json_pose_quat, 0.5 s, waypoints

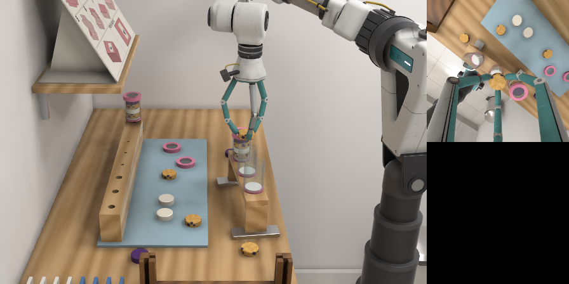R 386 -134 225, 1 0 -100, 6 -100 0, 38, tips 0 -25 199, 22 13 199, -22 13 199. Base. Camera 685 1235 868, -14 -89 -43, -99 15 1
{"arm": {"position": [0.386, -0.134, 0.225], "rotation": [0.001, -0.999, -0.032, -0.004], "gripper": 0.038, "thumb": [0.000, -0.025, 0.199], "index": [0.022, 0.013, 0.199], "middle": [-0.022, 0.013, 0.199]}, "base": [0.000, 0.000, 0.000]}

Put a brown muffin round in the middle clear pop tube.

{"arm": {"position": [0.376, -0.132, 0.210], "rotation": [0.001, -0.999, -0.032, -0.001], "gripper": 0.035, "thumb": [0.000, -0.024, 0.199], "index": [0.020, 0.012, 0.199], "middle": [-0.020, 0.012, 0.199]}}
